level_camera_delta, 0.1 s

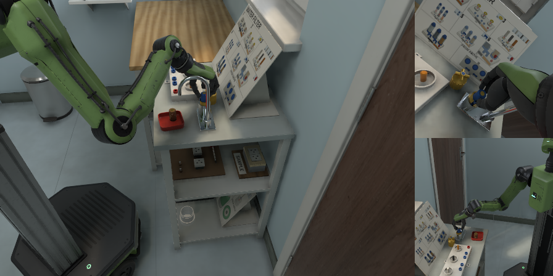R -3 570 841, 7 100 1, 96 -7 27, 22, tips 15 26 124, 23 65 126, 6 63 125, -10 43 55. Base. Camera 664, 1 68 73, 100 -1 0

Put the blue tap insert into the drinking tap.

R499488500500503500505t500499500i499502500m500503500r500499500 B500500500
